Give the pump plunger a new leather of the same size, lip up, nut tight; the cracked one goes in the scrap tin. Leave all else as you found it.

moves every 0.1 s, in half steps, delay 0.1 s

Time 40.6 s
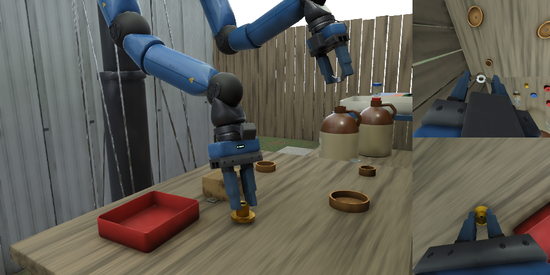C511 R515567401512596474410500456025e454474463 L587508467524593472460536585051e521475541

hold
hold
hold
hold
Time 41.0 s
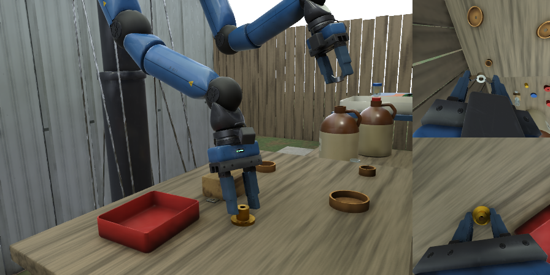C511 R515568401513596474410500456042e455473462 L586508467524593472460536585051e521475541

hold
hold
R500470502
R499440508500500500540
R497422528500496500500
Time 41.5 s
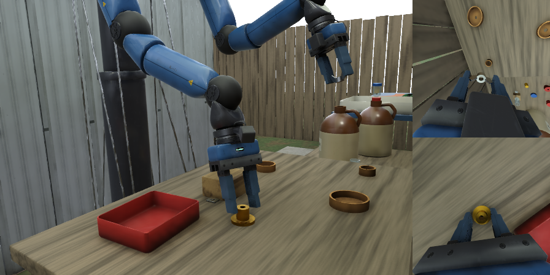C511 R515563401513596474410501456042e451476466 L587508467524593472460536585051e521475541

R494416550500490500500
R491420569498488500500
R488430581498486500500
R487434585500484500500
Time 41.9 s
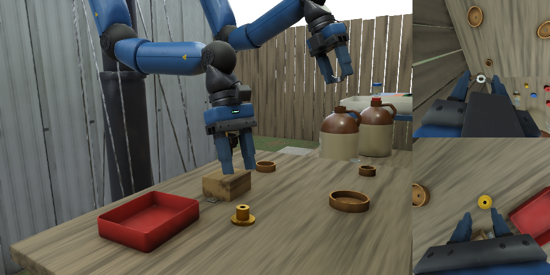C511 R514548411515595474413500451052e443480475 L586508467524593472460536585051e521475541

R489434585500484500500
R491436586500484500500
R490438581500484500500
R492448567500486500500
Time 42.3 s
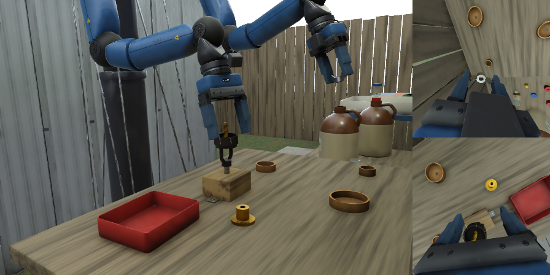C511 R511532432519595476421500439082e430483486 L586508467524593472460536585051e521475541

R494462552500490500500
R497482528
hold
R500500500
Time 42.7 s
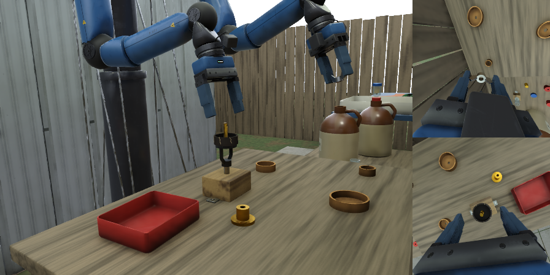C511 R510525441520595476424500435082e427484488 L586508467524593472460536585051e521475541

hold
R500502500
R500524500
R500546500
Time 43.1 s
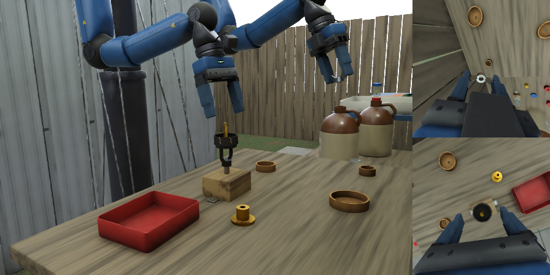C511 R510525441520595477424500435082e427484488 L586508467524593472460536585051e521475541

R500558500
R500558500
R500544502
R500528502
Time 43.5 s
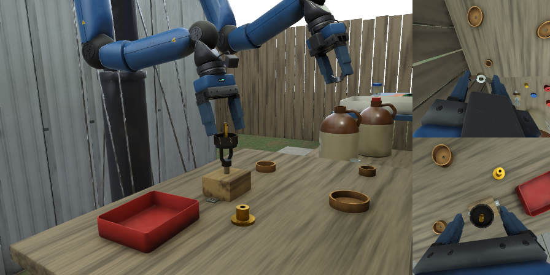C511 R510537441520595477424500435082e426484488 L586508467524593472460536585051e521475541

R500512500
hold
R500500500
R500500500500500500467
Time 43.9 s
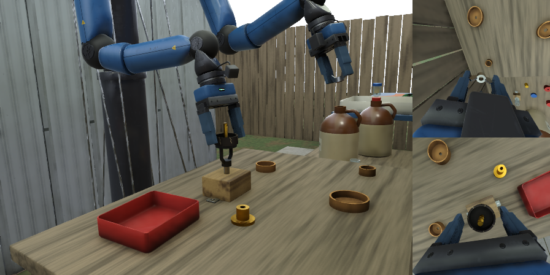C511 R510541441520595477424500435082e426484488 L586508467524593472460536585051e521475541

hold
hold
hold
hold
hold
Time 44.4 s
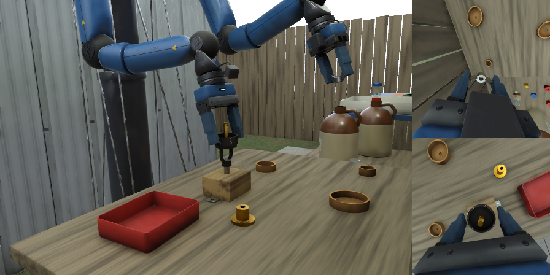C511 R510541441520595477424500435064e426484488 L586508467524593472460536585051e521475541

hold
hold
R500496500
R500480500500500500495
